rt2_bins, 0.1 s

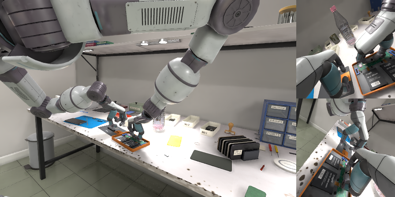R 512 -221 13, 15 9 -98, 39 91 14, 0, tips 24 44 133, 27 72 135, 9 55 78. L 516 -94 49, 2 -1 -100, -98 21 -2, 6, tips 24 -39 133, 26 -77 135, 8 -55 93. Base. Camera -151 -627 362, 88 45 -16, 46 -89 4

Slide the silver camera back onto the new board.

0 128 128 128 126 129 129 255 128 128 128 128 128 128 128 128 128 128 128 128 128 128 128 241 128 128 128 128 128 128 128 128 128 128 128 128
